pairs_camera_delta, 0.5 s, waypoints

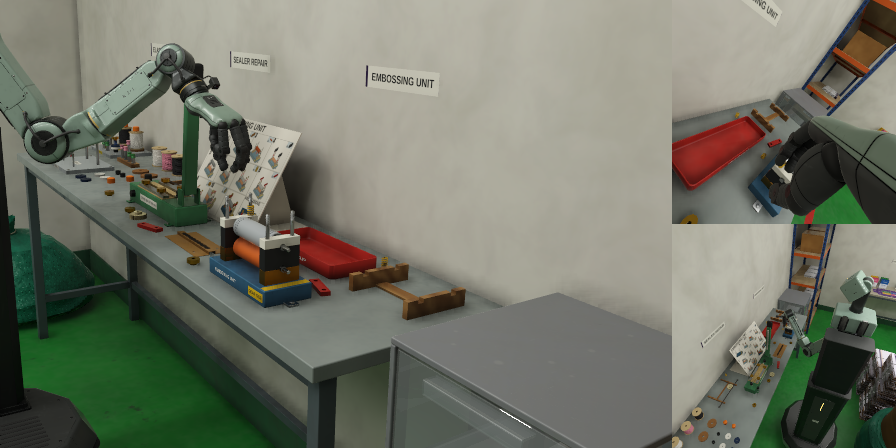R -238 -136 1633, 8 96 26, 77 11 -63, 27, tips 20 33 148, 31 79 150, 9 80 150, -13 48 79. Base. Camera 534, 3 -96 -26

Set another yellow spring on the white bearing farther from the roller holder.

position x=-138 y=+8 z=+125 rotation rx=+0.4 ry=-33.3 rz=-2.4 thumb thumb_x=+0 thumb_y=+0 thumb_z=+0 index index_x=+0 index_y=+0 index_z=+0 middle middle_x=+0 middle_y=+1 middle_z=+0 ring ring_x=+0 ring_y=+0 ring_z=+0 | base forward=+0 left=+0 turn_left=+0.0
